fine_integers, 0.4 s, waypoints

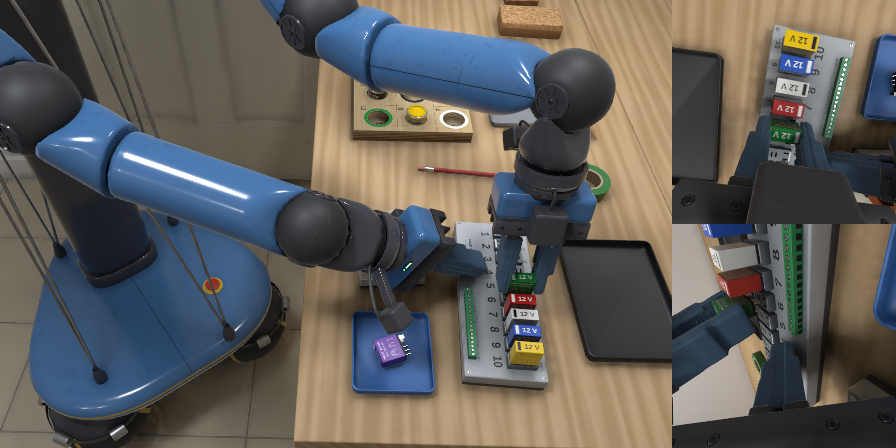R 655 283 36, 38 79 -49, -24 -43 -87, 0. L 713 294 62, 20 -17 -97, -66 -75 0, 28. Camera 895 -111 617, -51 39 -77, 60 80 1
65523,28279,3561,-20322,4957,-2569,0,71291,29412,6215,28293,-10768,3755,2792

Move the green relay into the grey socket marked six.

65045,27939,599,-20740,5208,-2185,0,71723,29467,5579,28270,-10749,3716,0
